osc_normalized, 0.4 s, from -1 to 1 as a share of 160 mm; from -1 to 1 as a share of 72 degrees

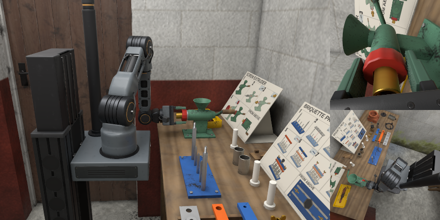R 340 272 906, 100 4 1, 2 -35 -94, 60. Base. Camera 213 -995 1366, 3 95 -32, 100 -3 1

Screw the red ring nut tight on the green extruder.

[0.001, 0.000, -0.002, 0.097, 0.007, 0.000, -0.05, 0.000, 0.000, 0.000]
